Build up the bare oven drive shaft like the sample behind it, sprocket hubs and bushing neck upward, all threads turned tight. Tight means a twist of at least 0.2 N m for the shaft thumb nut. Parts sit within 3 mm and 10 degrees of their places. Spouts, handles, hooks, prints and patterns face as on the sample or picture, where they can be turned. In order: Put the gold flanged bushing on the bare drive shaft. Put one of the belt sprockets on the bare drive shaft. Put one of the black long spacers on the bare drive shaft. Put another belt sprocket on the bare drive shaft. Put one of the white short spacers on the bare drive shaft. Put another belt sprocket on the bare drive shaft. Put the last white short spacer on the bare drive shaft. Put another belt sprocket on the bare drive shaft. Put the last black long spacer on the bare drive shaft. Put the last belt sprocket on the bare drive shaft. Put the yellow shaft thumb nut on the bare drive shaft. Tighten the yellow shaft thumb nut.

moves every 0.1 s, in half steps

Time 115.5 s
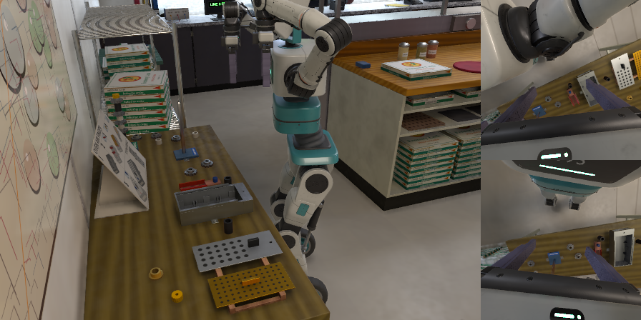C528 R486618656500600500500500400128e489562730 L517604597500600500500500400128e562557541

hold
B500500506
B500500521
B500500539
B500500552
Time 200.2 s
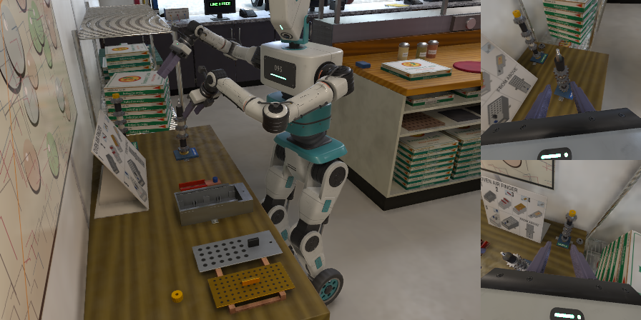C528 R400624694438571466452500588050e481612769 L439652642450571550571500570050e524625557

R500500496 L500500496 B500500542
R500500496 B500500552
R500500496 B500500561
B500500568
L501500498 B500500573
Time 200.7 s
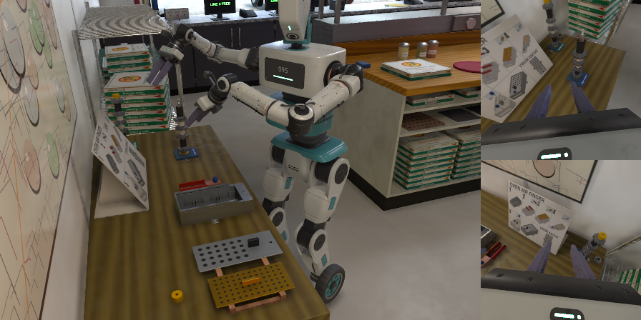C528 R396624659446571454435500576050e460612750 L445652617441571539555500583050e546625551

R500500500 B500500575
B500500576
B500500576
B500500573
B500500567
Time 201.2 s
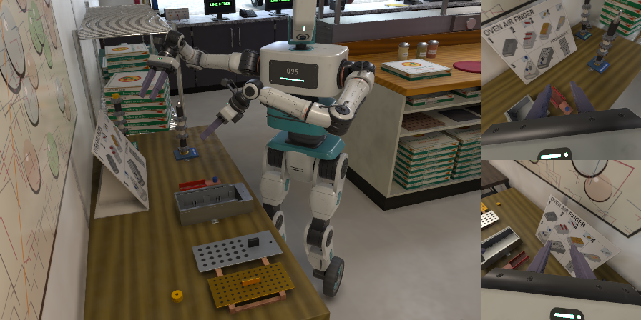C528 R404624608463571440415500552050e435612711 L464652582432571519527500596050e582625552

B500500560
L499500502 B500500552
B500500541
R499500502 L499500502 B500500530
R498500504 B500500518
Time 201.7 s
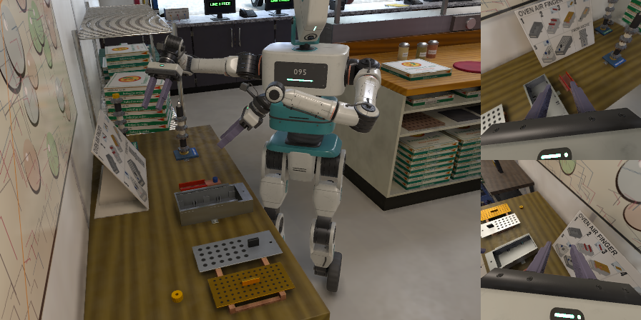C528 R414624584473571435408500539050e430612694 L476652568430571508512500599050e596625555

B502500506
R498500504 L496500503 B510500500
L497500501 B524500499
B539500500
B551500500
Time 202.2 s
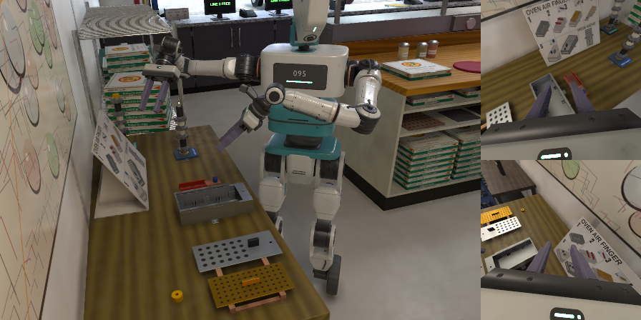C528 R411623575473570434407500538050e427612685 L474651559430571507510501599050e594625547

B557500500
B558500500
R500500500 B554500500
B546500500
B534500500
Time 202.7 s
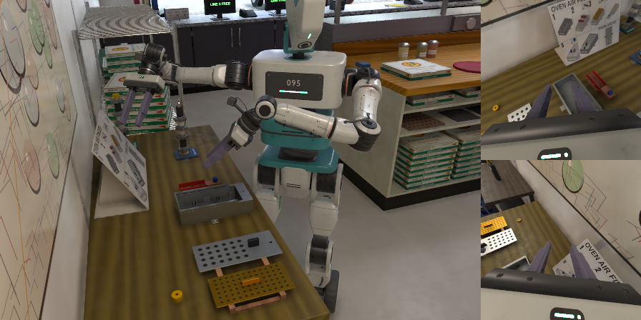C528 R403624546473571435407500538050e418612656 L466652530430571507511500599050e585625518

B520500500
B506500498
B499500491
B498500480
B500500468
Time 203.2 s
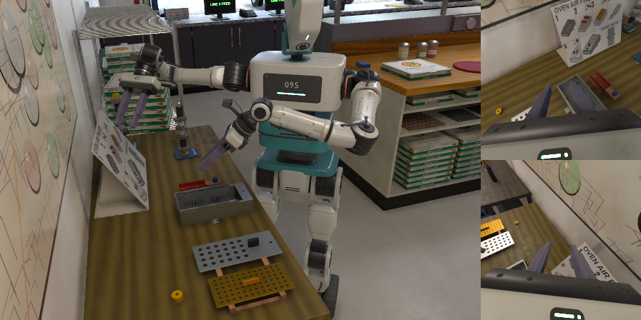C528 R400623546471571435408500540050e418612655 L462652529430571509513500599050e581625513

R498502499 L498502499 B501500457
R499500502 B501500447
L498500504 B500500439
R498500504 B500500432
R499500502 B500500427
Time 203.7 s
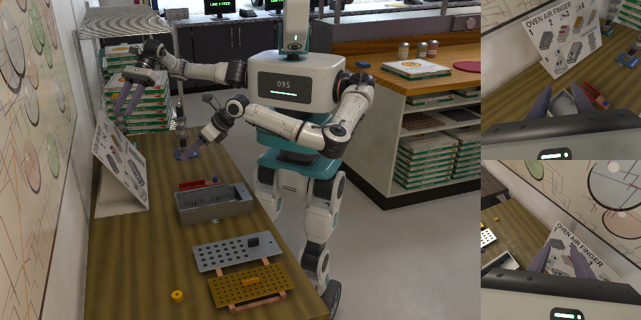C528 R388624579459571443419500558050e429613682 L445652549433571524534500594050e559625509

B500500424
B500500423
L500500500500502500500 B500500424
B500500426
R500500500 L500498500500500500500 B500500431
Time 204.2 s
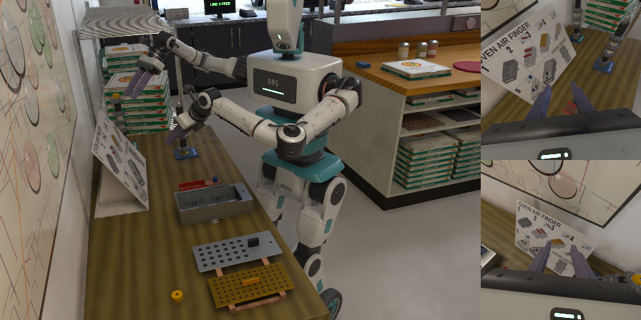C528 R384624626444571457439500579050e453613714 L430652581443571542560500580050e527625511

B500500438
B500500446
L501500498 B500500455
R499500497 B500500465
L499500497 B500500477
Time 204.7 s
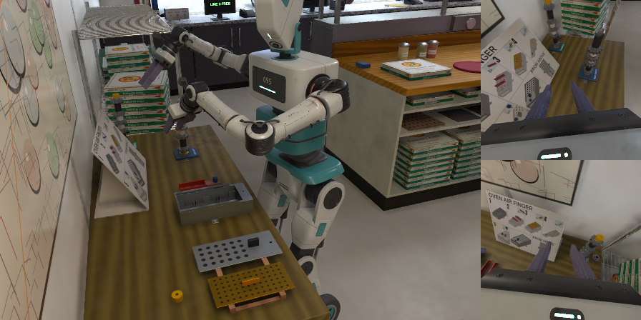C528 R389624658437571468455500589050e473613730 L426652605452571552574500567050e507624517

R499500497 B500500489
R500500496 L500500496
hold
hold
hold
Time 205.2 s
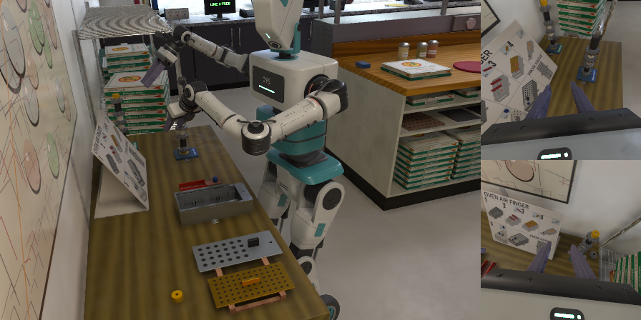C528 R390624660436571469457500590050e475612732 L426652606453571553575500566050e506624517

R490500510 L510500490
R478500520500502500500 L522500476
R458500536500504500500 L540500456
R439500553500506500500 L557500438
R428500565500508500500 L568500425
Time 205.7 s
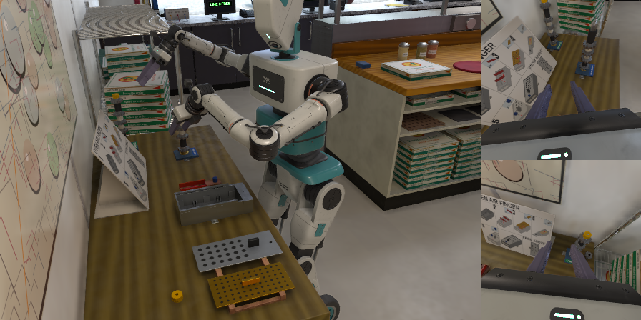C528 R381624668436571471459500591050e474612731 L434652597453571553575500566050e513626508

R424498568500508500500 L570500422
R421498569499508502500 L569502424
R421500571501508503500 L563502430
R421500571502508501500 L548500449
R421500571502508501500 L531500469
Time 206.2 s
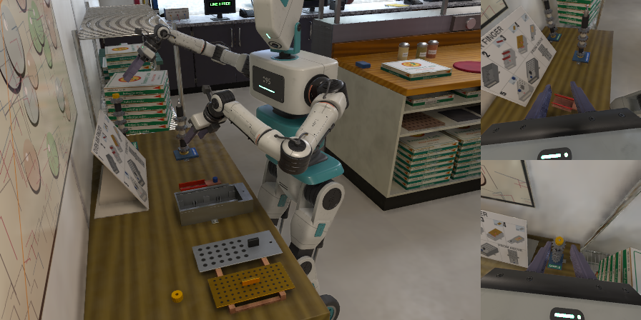C528 R360624687434571475465500594050e468608728 L450652578453570553575500566050e533628493

R421506571501508503500 L512500486
R422514567501508503500
R432538558500508500500 L500500500
R446564548
R467586532501504503500
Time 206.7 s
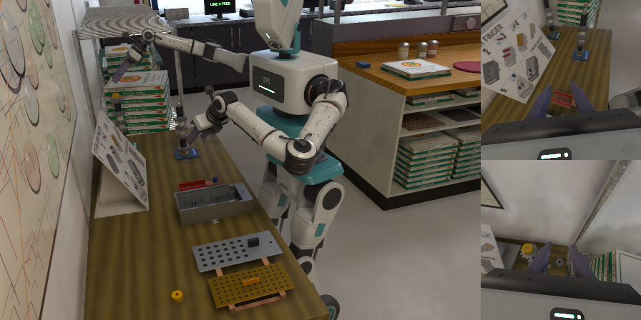C528 R342632704433571479470501595050e459604722 L452652577453571553575500566050e535628492

R484598516
R494602506
R498604499
R501604498
R502604501
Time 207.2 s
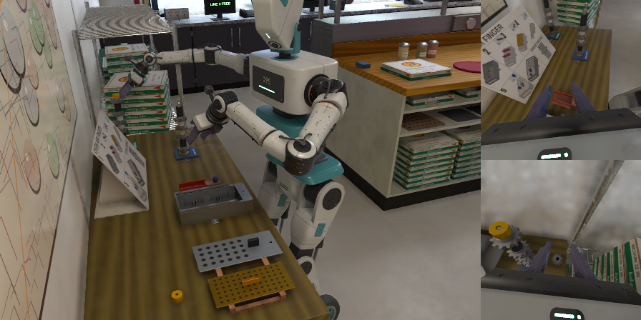C528 R340660706432571480471500596050e461608723 L452652577453571553575500566050e535628492

R500602500
R500602500e480506482 Le501500498
R500598500
R499584502
R502568501
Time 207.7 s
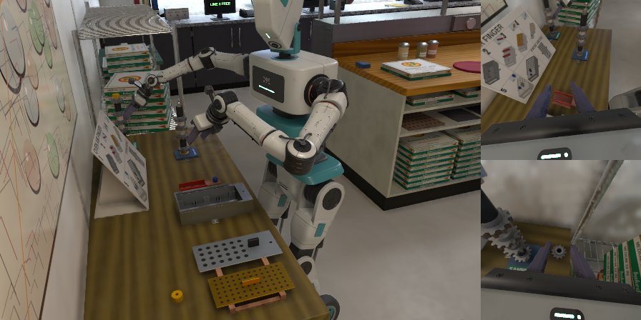C528 R340686706432570480471500596050e455611719 L452652577453571553575500566050e535628492

R500540500
R501518498
hold
hold
R500500500
hold
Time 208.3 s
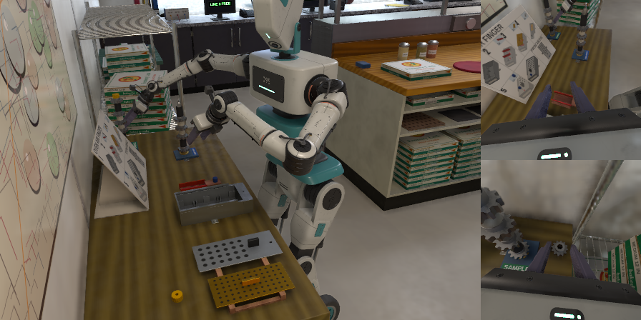C528 R340692706432570480471500596050e454613717 L452652577453571553575500566050e535628492

R498502499
R494508499501498498500
R489518496501494498500
R481530494500488500500
R476538494500486500500
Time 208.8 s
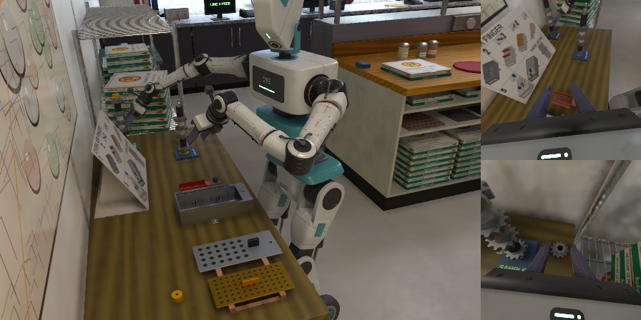C528 R337696706434571476466500594050e450617713 L452652577453571553575500566050e535628492

R479536493500490500500
R483528493
R486520497502498501500
R489516496
R495510497
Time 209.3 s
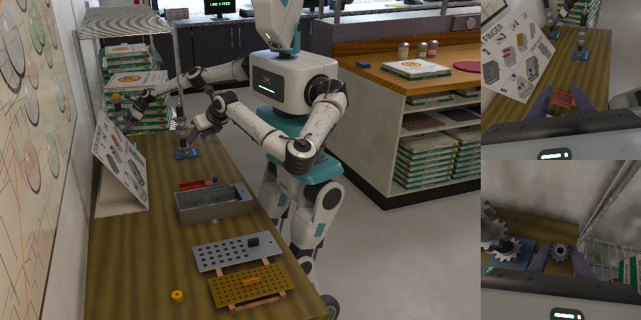C528 R333703704435571473462500592050e443628699 L452652577453571553575500566050e535628492

hold
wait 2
R500500500500500500460
R500500500500500500460
R500500500500500500460
hold
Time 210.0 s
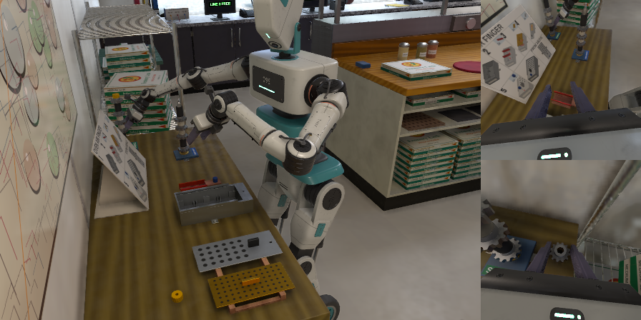C528 R333703704435571473462500592041e443628699 L452652577453571553575500566050e535628492

R500500500500500500460
hold
R500498500
R497486501
R497466501
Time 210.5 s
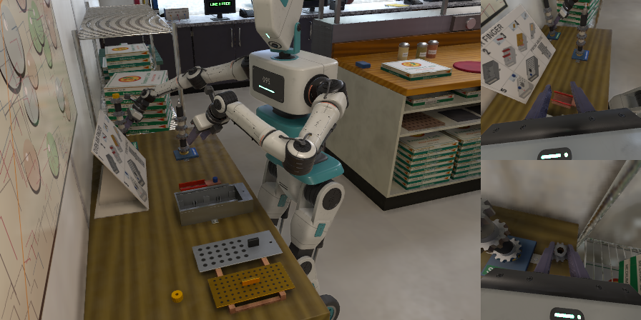C528 R332702704435571473462500592033e443627700 L452652577453571553575500566050e535628492

R500438500
R502416501
R503402499
R501394498497500501500
R500390500
